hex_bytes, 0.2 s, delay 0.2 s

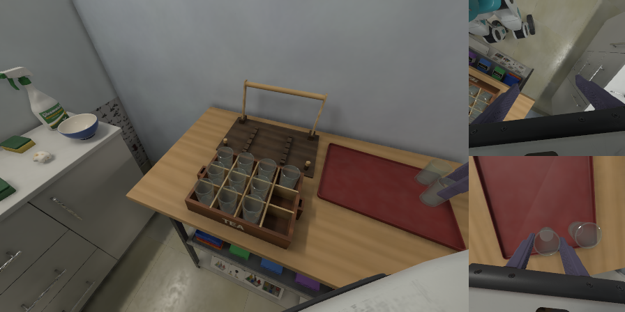R 608 441 305, -7 100 7, 71 0 71, 54. L -394 201 77, 0 100 0, -96 0 -30, 128. Base. Head -17 46. Camera 523, 0 72 70, 100 0 0

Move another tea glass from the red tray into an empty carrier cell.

8727C15D581180B7BA9D5800800800800800800000800800800800800
